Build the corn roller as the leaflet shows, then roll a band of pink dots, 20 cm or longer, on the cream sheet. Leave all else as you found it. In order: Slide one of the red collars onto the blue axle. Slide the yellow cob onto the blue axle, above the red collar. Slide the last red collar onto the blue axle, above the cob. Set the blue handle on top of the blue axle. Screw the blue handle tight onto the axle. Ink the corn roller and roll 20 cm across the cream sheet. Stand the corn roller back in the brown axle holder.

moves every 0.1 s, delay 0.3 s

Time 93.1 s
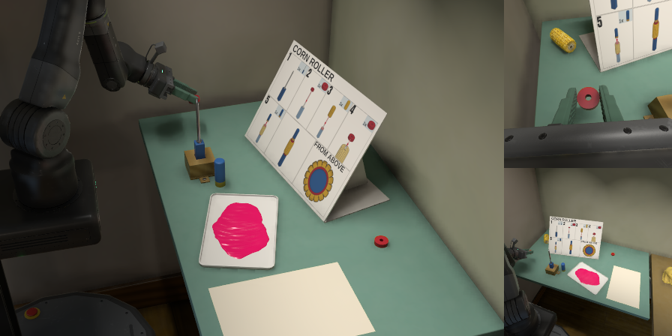C537 R467753675585552503507493401031e410636647

R496473462504530504500
R496475465506529506500
R496476467509526507500
R496476469510522506500
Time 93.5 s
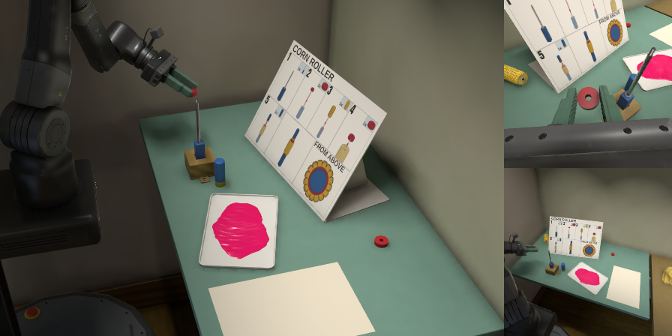C537 R467737654577551462460492409031e398628636

R497480475507515503500
R499486483504508501500
R500493492502503499500
hold
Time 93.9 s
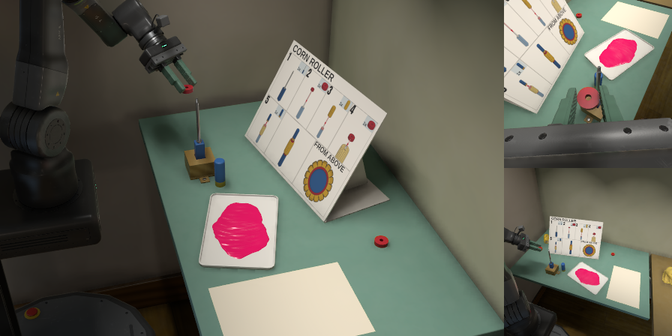C537 R465728642557562446433497426031e396624625

hold
hold
hold
hold
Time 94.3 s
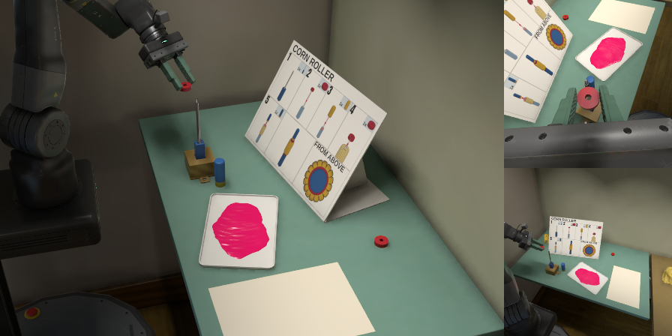C537 R465724637553564445428500431031e394622620

R501500500
hold
R500500499
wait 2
R506500493
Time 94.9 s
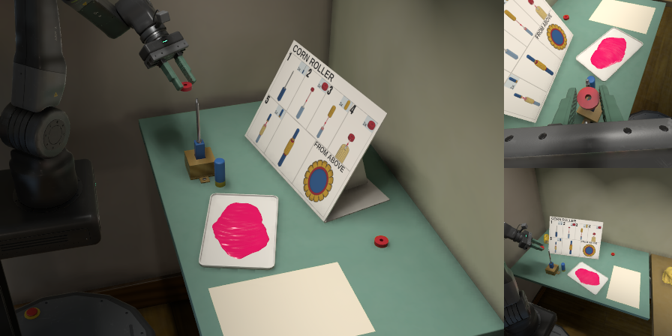C537 R465724638553564445428500431031e394622620

R512500487
R516500484
R516502485
R510507489500500500500
R504511496
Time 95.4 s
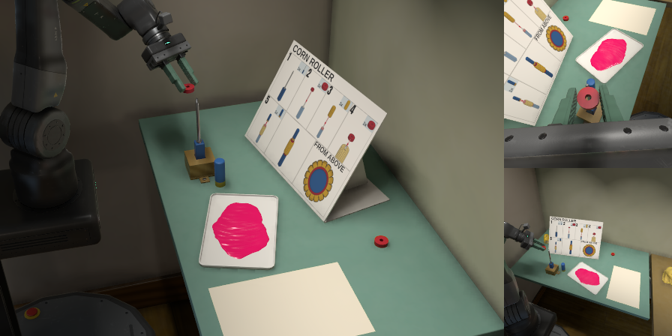C537 R467725635553564445428500431031e395622619

R500511499
R499509500
hold
R500501499
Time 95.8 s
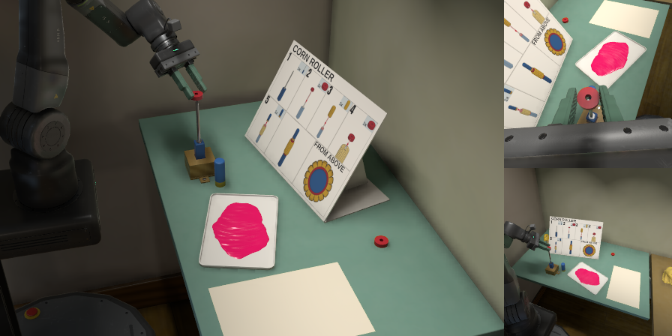C537 R472728631553564445428500431031e399623620

hold
hold
R500502500
R500506500
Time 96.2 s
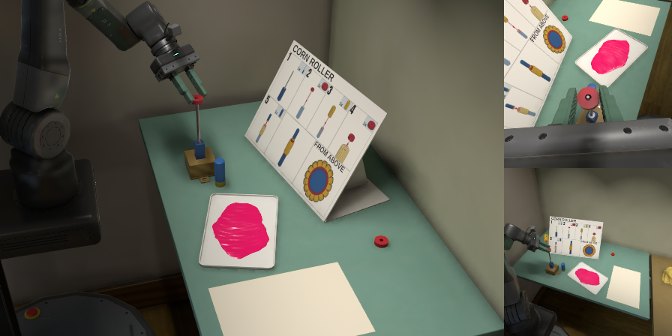C537 R472730631553564445428500431031e399623621

R500513499
R500520499
R500527499
R499532500
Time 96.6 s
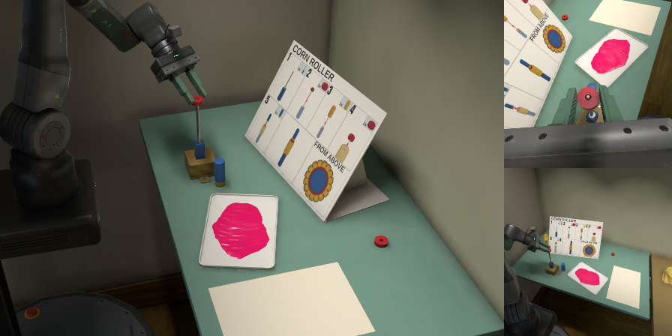C537 R472731631553564445428500431031e400624622

R499534500
R500534499
R500531499
R499526499
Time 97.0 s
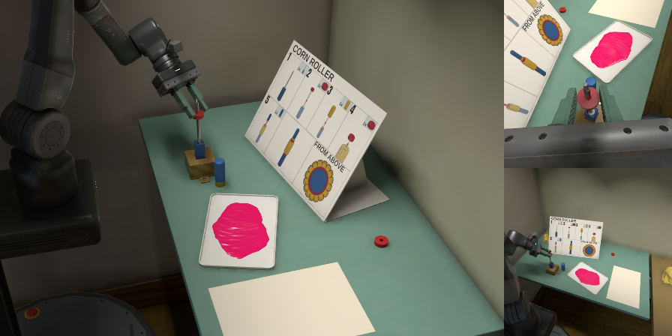C537 R472742631553564445428500431031e406628630

R499518499
R500511499
hold
hold
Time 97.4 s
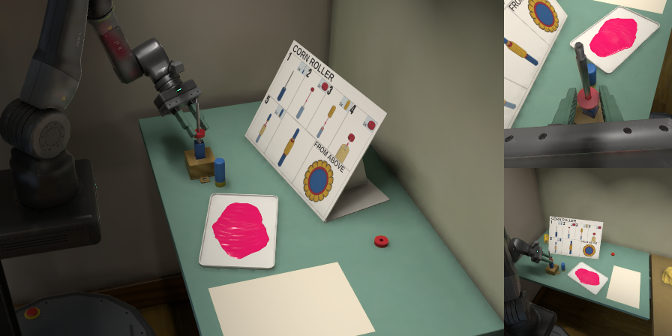C537 R472756631553564445428500431031e415634640

hold
R499500499500500500517
hold
hold
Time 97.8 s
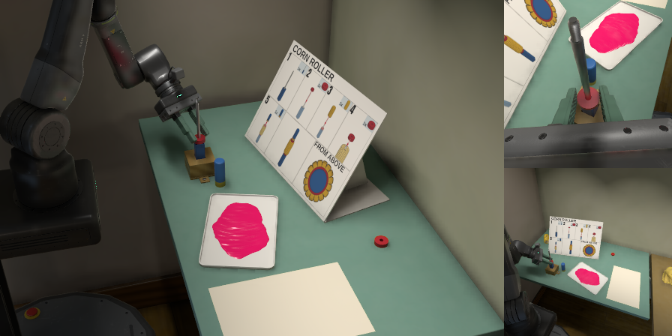C537 R472759631553564445428500431031e417636642

hold
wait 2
R498498501
R493497506
R489495515501500500540
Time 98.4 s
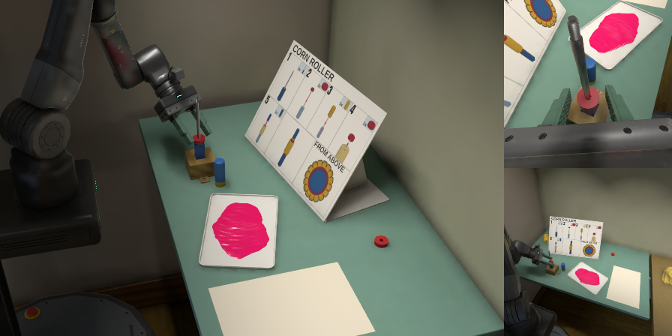C537 R472759631553564445428500431048e417636643

R489491528502500499540
R494490537506502498540
R505495542514508496540
R515499540520514496521
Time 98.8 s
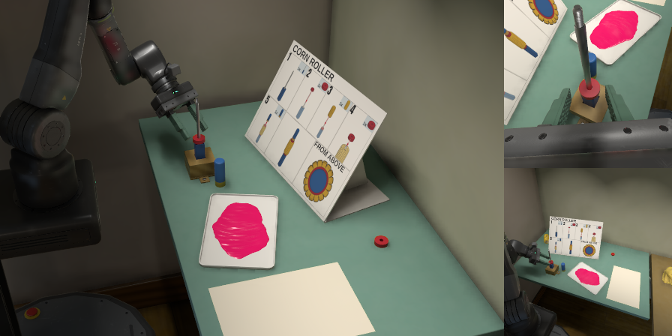C537 R468757638553565446428501431050e412635645

R517502534523518496500
R516502529524520497500
R516503528524521498500
R517503527523521498500
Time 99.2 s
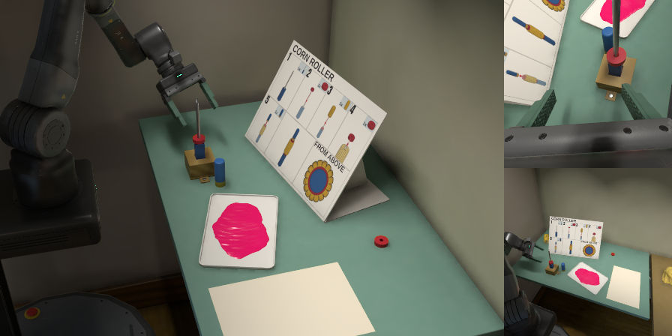C537 R472756653550573453419519445093e410636646

R518503527523521499500
R518503527523522500500
R519503528523522500500
R519503528522521500500
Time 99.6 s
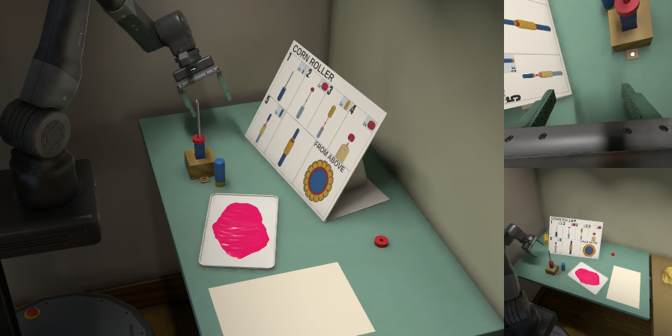C537 R480757666540585467408536482093e414637645

R519503528522521501500
R520503528522522502500
R521503528522522503500
R522505528522522503500
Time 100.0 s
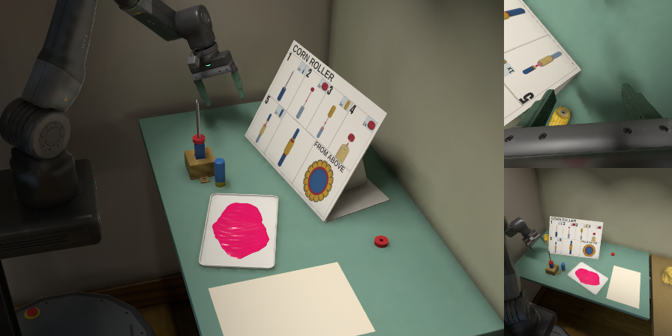C537 R489759680531594488411533531093e420640646

R524506530522522503500
R527508530520520503500
R530512529516515502500
R529515523510509501500
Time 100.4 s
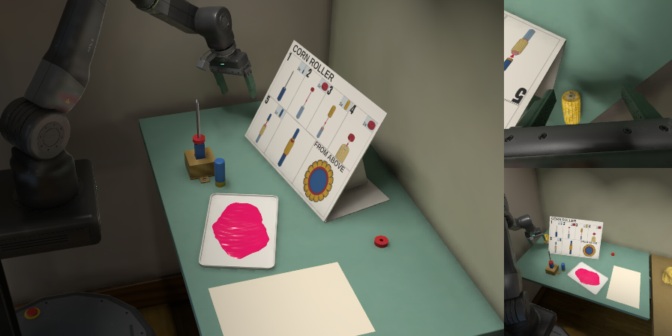C537 R498761691527596507424517563093e425643647

R521514514505504500500
R512510506
R505504501
hold
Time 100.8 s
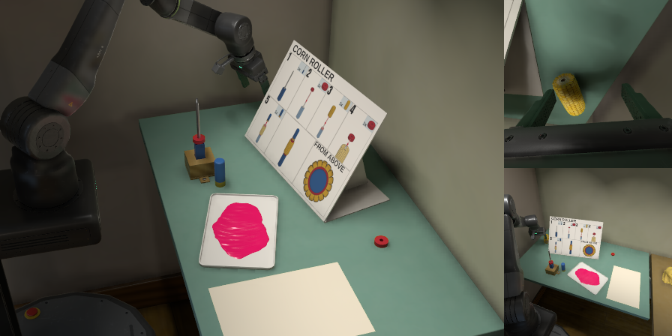C537 R511767702527594520438501579093e434651651

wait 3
R499499498
hold
R499498498
hold
R499499499
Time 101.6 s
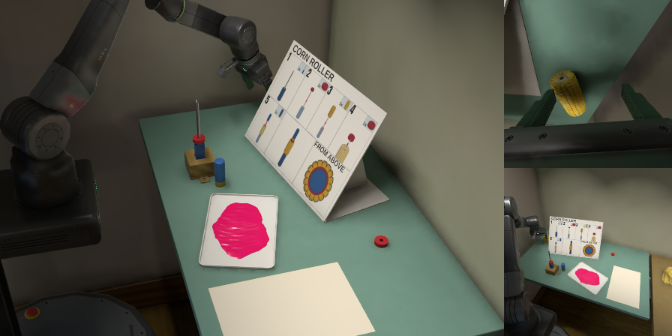C537 R513769703528594521438500579093e437655653

hold
R501501499
R506504499500501501500
R512509500
R515513502
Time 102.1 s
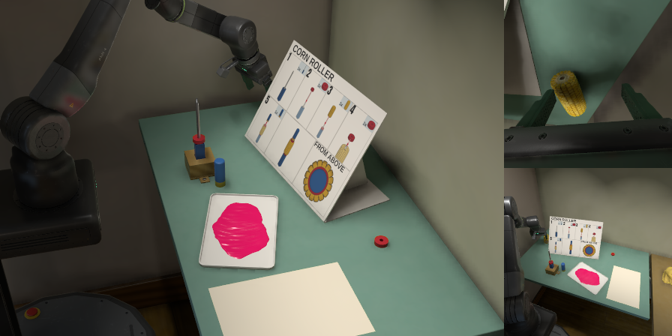C537 R513769703528594521438501579093e437655653

R514515503
R514515504
R514515504
R514513503
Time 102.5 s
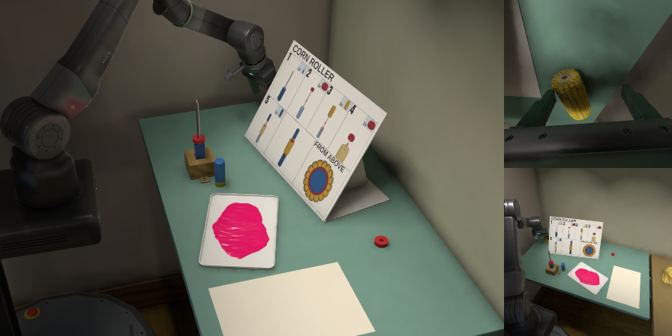C537 R519775704527594521439500579093e442661655

R512511502
R510510502
R507506502
R503502500
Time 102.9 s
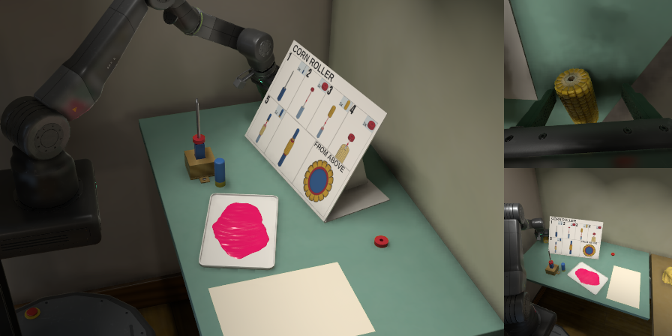C537 R525781706527594521439500579093e446666657

hold
R499499499500500500496
hold
hold
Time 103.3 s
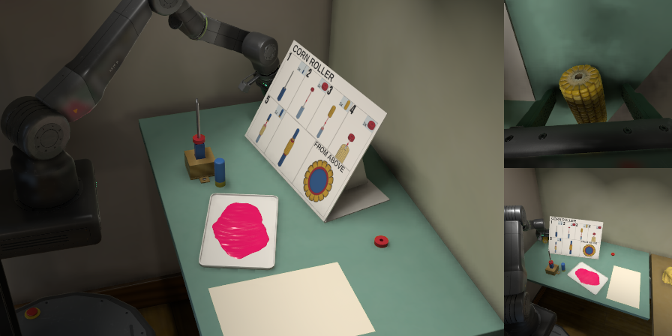C537 R527783706527594521439500579093e448670658

hold
hold
R499499499500500500496
hold
R499499499501500500496
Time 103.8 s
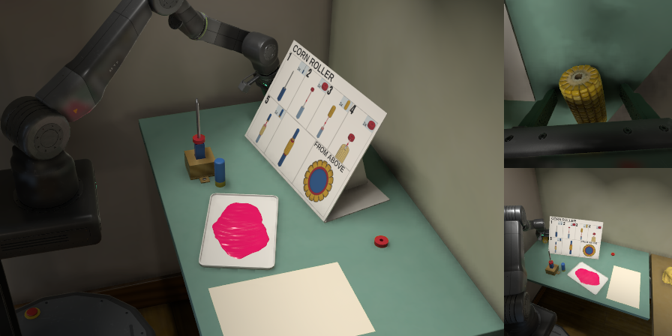C537 R527783706527594521439500579089e448670658

hold
R500499499500500500496
hold
R499499499500500499496
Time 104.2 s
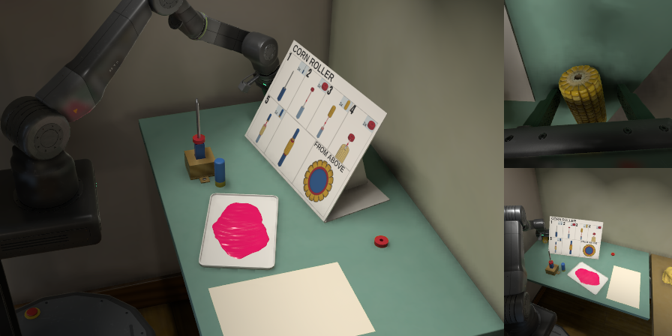C537 R527783706527594521439500579081e448670658

hold
R499498499500500500496
hold
R500499499500500500496
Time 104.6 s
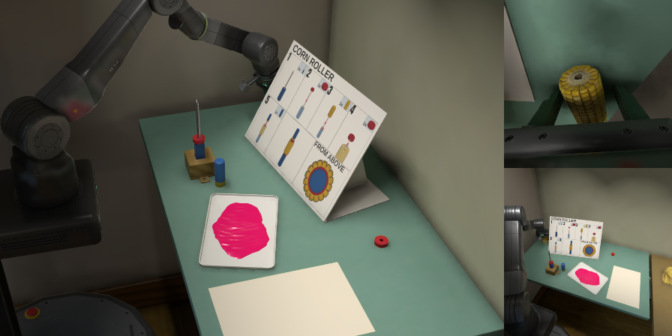C537 R527783706527594521439500579073e448670658

hold
R499499499500500500496
hold
R499499499500500500496
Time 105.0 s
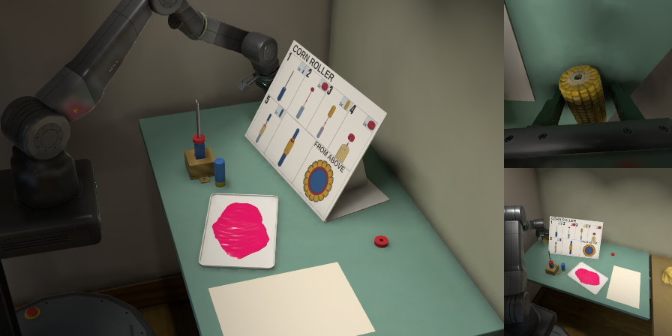C537 R527783706527594521439500579065e448670658

hold
R500499499501500500496
hold
R499499499500500500496
